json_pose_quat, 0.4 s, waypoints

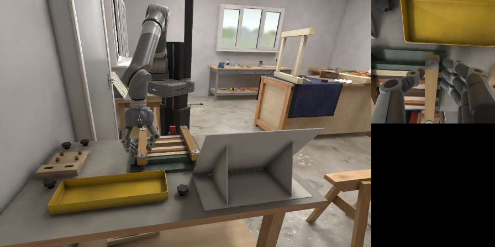R 512 430 961, 1 -1 -100, 81 -59 1, 40, tips 0 -32 176, 30 31 178, 0 31 178, -30 30 178. Base. Camera 908 1037 1353, -69 -62 -37, -68 73 3
{"arm": {"position": [0.512, 0.430, 0.961], "rotation": [0.004, 0.891, 0.453, 0.001], "gripper": 0.040, "thumb": [0.000, -0.032, 0.176], "index": [0.030, 0.031, 0.178], "middle": [0.000, 0.031, 0.178], "ring": [-0.030, 0.030, 0.178]}, "base": [0.000, 0.000, 0.000]}

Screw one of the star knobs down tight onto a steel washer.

{"arm": {"position": [0.542, 0.286, 0.956], "rotation": [0.008, 0.782, 0.623, 0.006], "gripper": 0.048, "thumb": [0.000, -0.036, 0.176], "index": [0.030, 0.034, 0.178], "middle": [0.000, 0.035, 0.178], "ring": [-0.030, 0.034, 0.178]}}
